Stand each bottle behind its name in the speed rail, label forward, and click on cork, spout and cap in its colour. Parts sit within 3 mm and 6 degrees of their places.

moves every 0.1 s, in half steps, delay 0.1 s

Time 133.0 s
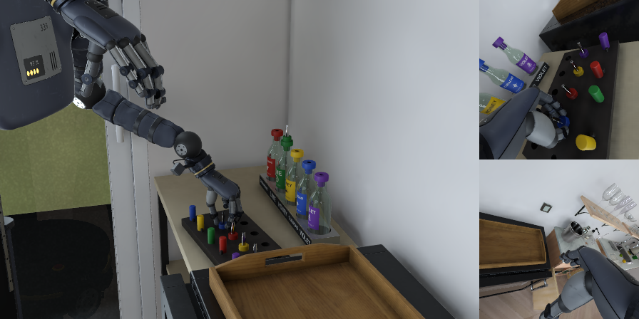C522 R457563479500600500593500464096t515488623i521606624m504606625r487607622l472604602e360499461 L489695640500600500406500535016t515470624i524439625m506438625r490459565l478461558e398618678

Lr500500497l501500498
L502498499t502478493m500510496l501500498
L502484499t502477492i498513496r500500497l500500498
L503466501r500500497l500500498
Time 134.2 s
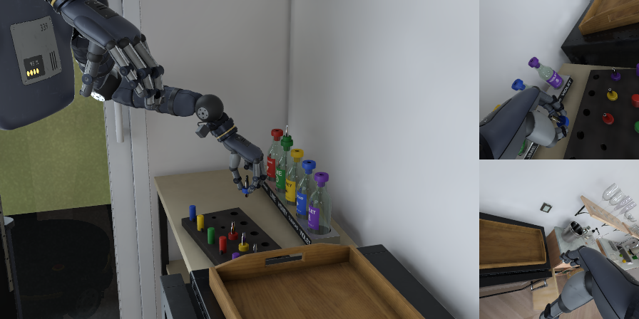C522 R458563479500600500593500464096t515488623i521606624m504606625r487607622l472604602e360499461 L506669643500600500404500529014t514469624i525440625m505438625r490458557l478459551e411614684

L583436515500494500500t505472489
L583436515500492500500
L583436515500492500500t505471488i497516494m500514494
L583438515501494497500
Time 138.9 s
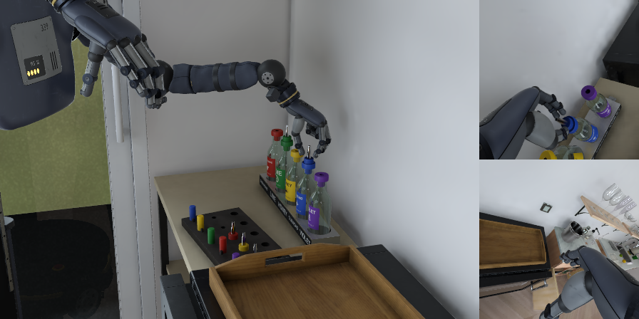C522 R458563479500600500593500464096t515488623i521606624m504606625r487607622l472604602e360499461 L544648650500600500402500519025t514473624i524434626m506433625r490457557l478458551e444608679

L487448479500498500500i500495500r500501504l501502505
L475478462500496500500l501500503
L461514439500494500500r500500502l500500503
L451536426500494500500l500500502
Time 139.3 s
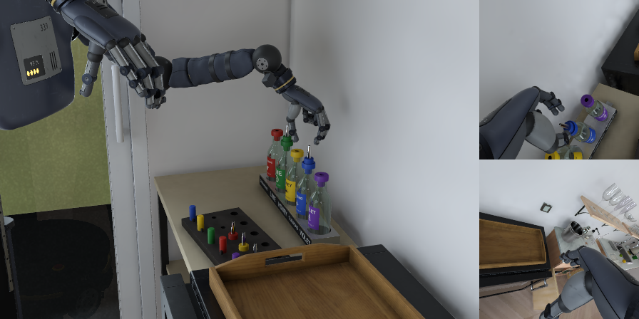C522 R458563479500600500593500464096t515488623i521606624m504606625r487607622l472604602e360499461 L541639644501600500401501517038t515479624i524427626m506427625r490459561l478460556e445606680

L446550419500494500500r500500502
L446556419500492500500t500500501r500500502
L449560420501492502500r500500502l501500501
L449560422498494501500r500500502
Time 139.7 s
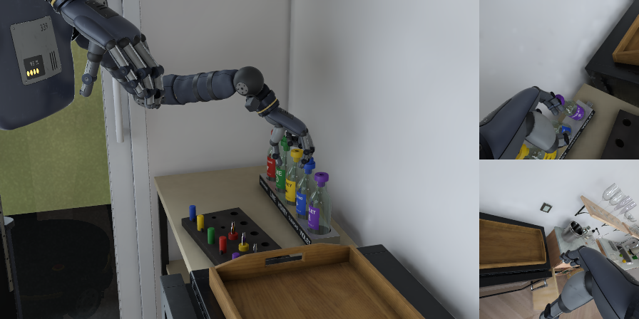C522 R457563479500600500593500464096t515488623i521606624m504606625r487607622l472604602e360498461 L529650627501600500401501511038t515480624i524427626m506427625r490459564l478460558e439615675

L449564422500494500500
L449564422500492500500r500501501l500501501
L453566425500492500500
L453570427500494500500
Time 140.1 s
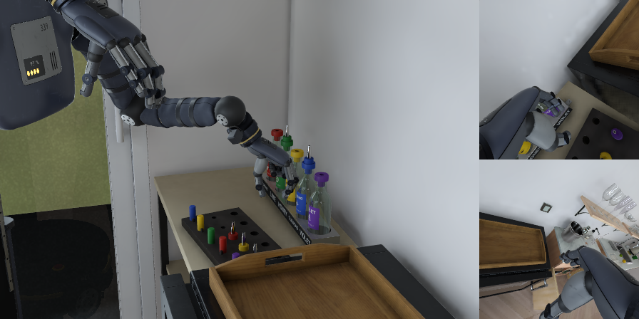C522 R458563479500600500593500464096t515488623i521606624m504606625r487607622l472604602e360498461 L519663611500600500400500506038t515480625i524427626m506427625r490460566l478461559e432625664

L457574434500494500500
L462572443500494500500l501500500
L473562462
L485548480500498500500
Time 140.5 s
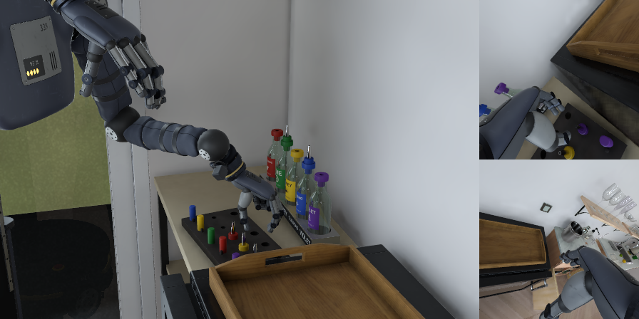C522 R457563479500600500593500464096t515488623i521606624m504606625r487607622l472604602e360498461 L510678597500600500400500502038t515480625i524427626m506427625r490460566l479461560e425632653

L496526493
hold
hold
L500500500
L500502500
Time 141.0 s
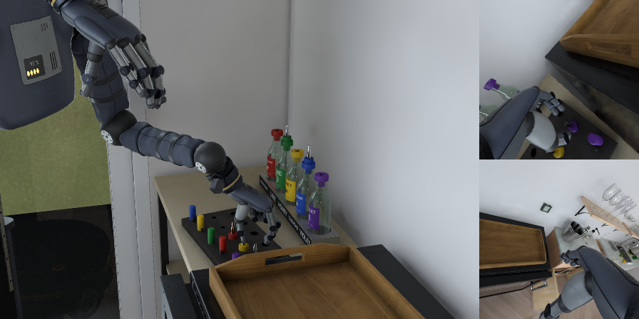C522 R458563479500600500593500464096t515488623i521606624m504606625r487607622l472604602e360499461 L509683596500600500400500501038t515480625i524427626m506427625r490460566l479461560e423633650

L499512503
L499524503
L499540503
L498548501t500495500i500505500m500504500
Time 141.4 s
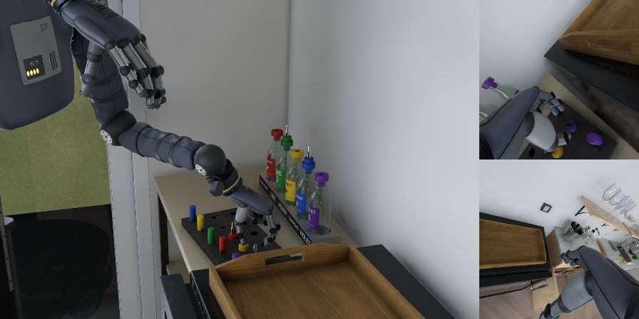C522 R457563479500600500593500464096t515488623i521606624m504606625r487607622l472604602e360499461 L509686596500600500400500501038t515480625i524427626m506427625r490460566l479461560e423633649

L498544501t500494500m500505500
L500532500t500494500i500506500m500505500
L500518500t500494500i500506500m500505500
Lt500495500i500506500m500505500
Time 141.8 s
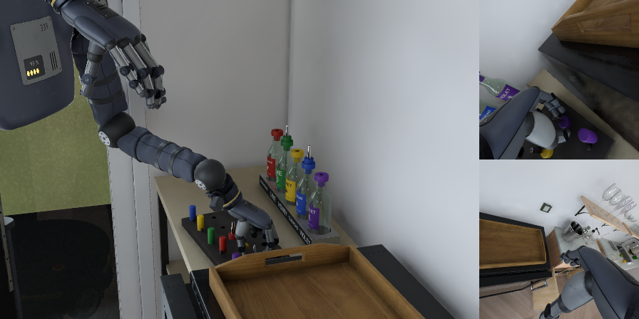C522 R458563479500600500593500464096t515488623i521606624m504606625r487607622l472604602e360499461 L509695596500600500400500501028t515474625i524432626m506431625r490460566l479461560e422634647

Lt500495500i500506500m500505500
Lt500495500i500506500m500505500
Lt500499500i500501500m500505500
Lt501492498i499504499m500503499
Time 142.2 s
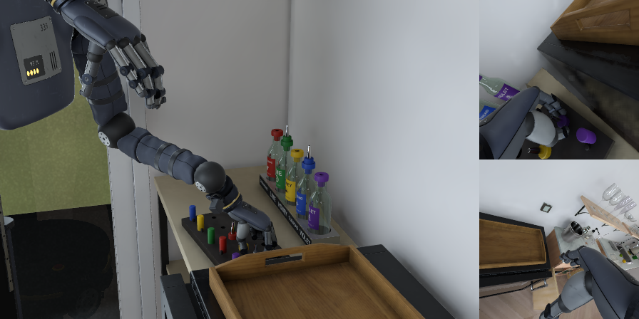C522 R457563479500600500593500464096t515488623i521606624m504606625r487607622l472604602e360499461 L509695596500600500400500501018t515471625i524438626m506437626r490460566l479461560e422634647

Lt502480493i498509496m499507496r500499498l500500498
Lt503470488i498514495m499511494r500500497
Lt502477492i498512496m499509496l501500497
Lr500500497l501499497
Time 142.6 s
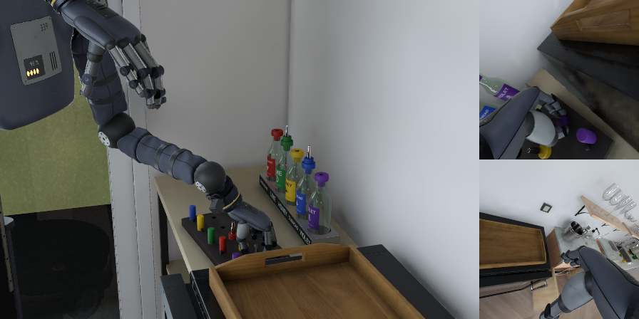C522 R458563479500600500593500464096t515488623i521606624m504606625r487607622l472604602e360499461 L509695596500600500400500501015t515468624i524438626m506438625r490460564l479461558e422634647

Lr500500497
Ll500500498
L501498502r500499497l500500498
L501484502
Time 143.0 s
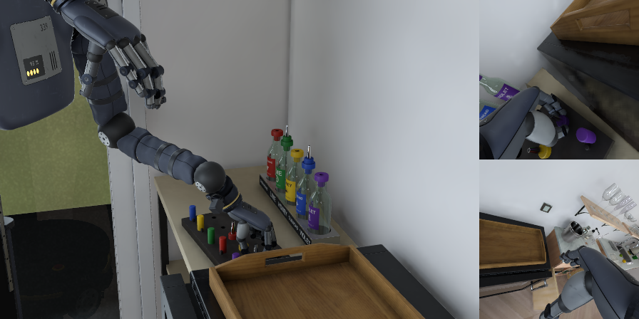C522 R457563479500600500593500464096t515488623i521606624m504606625r487607622l472604602e360499461 L509695596500600500400500501015t515468624i524438626m505438625r490460561l479460555e422634647

L503468501r500499497l500499498
L508448506500502500500
L517432513500504500500
L531424526501506502500m500510496r500499498l500499498e535480535
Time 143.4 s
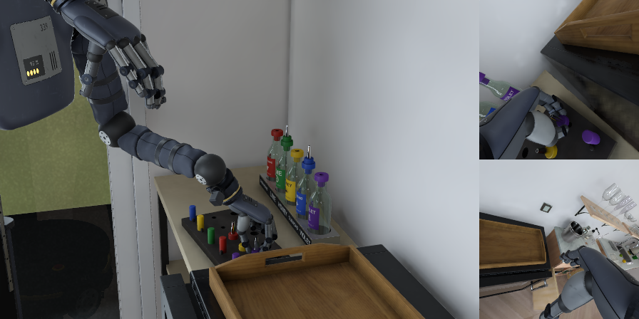C522 R457563479500600500593500464096t515488623i521606624m504606625r487607622l472604602e360499461 L509689597500600500400500501015t515468624i524438626m505438625r490459558l478460553e422634649

L546424538499506503500e547476540
L557426547498506501500t502477491i498513495m500510495r500499499e551472540
L560432548500508500500r500498499
L562434549500508500500
